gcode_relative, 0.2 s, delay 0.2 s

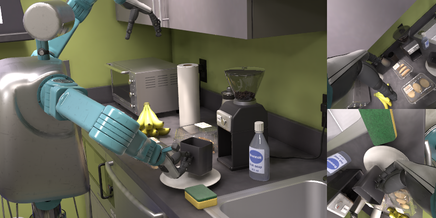R 429 -248 89, 88 48 6, 5 4 -100, 1, tips 15 37 124, 21 53 125, 4 53 125. L 409 29 466, 0 0 -100, -100 0 0, 96, tips 15 12 123, 21 -106 124, 4 -106 125. Camera -180 -1536 632, 37 89 -26, 92 -40 -5

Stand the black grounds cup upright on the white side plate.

T1 G91 G1 X-5.4 Y-5.8 Z0.5 A0.0 B0.1 C2.4 S0.0
